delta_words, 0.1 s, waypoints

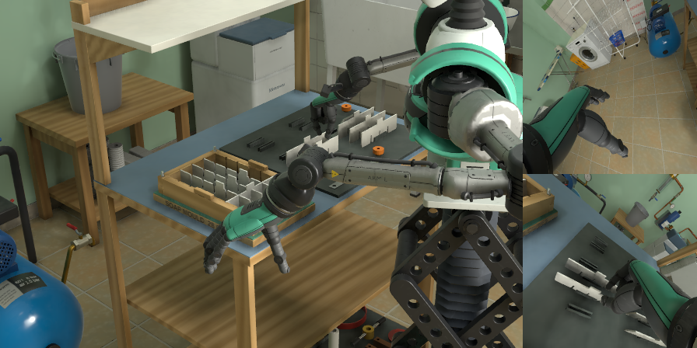R 140 945 2028, 0 100 0, -69 0 73, 5, tips 15 33 125, 16 61 126, 6 43 74, -10 40 66, -21 39 59. L -43 764 1135, 0 100 0, 98 0 -22, 96, tips 15 12 123, 21 -106 124, 4 -106 125, -13 -107 122, -28 -104 102. Base. Camera 1833, -1 47 88, 100 3 0

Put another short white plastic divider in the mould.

R down 10 near 1 tipaway 0 open 1t500500500i500501500m500500500r500500500l500501499 L left 1 away 1 tipaway 0 B500500501
